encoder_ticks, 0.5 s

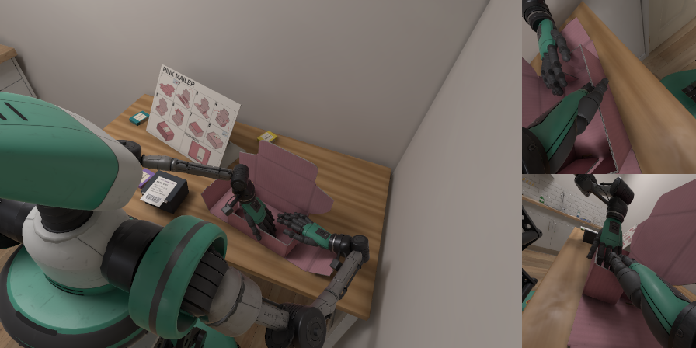R joints 10 43 -1 65 108 -93 -83, 380 -339 19, -13 51 -85, 39 81 43, 30, tips 55 104 74, 27 143 97, 5 153 102, -18 145 97, -42 125 80. L joints 67 -5 -89 67 70 -69 -18, 381 -161 30, 1 37 -93, 0 93 37, 29, tips 54 -105 74, 26 -143 96, 3 -154 101, -17 -145 97, -40 -123 85. Torso joints 357. Base. Camera -160 -376 937, 64 20 -74, 37 -93 6
2166,2536,2038,2786,3272,991,1102,30,55,104,74,27,143,97,5,153,102,-18,145,97,-42,125,80,2807,1989,1031,2813,2845,1267,1844,29,54,-105,74,26,-143,96,3,-154,101,-17,-145,97,-40,-123,85,357,0,0,2048

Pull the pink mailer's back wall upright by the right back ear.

2163,2512,2042,2774,3251,1025,1013,30,56,103,74,27,143,97,5,153,102,-17,145,97,-40,121,86,2809,1949,1018,2745,2848,1240,1837,26,52,-105,74,26,-143,96,0,-148,107,-17,-145,98,-40,-123,85,357,0,0,2048
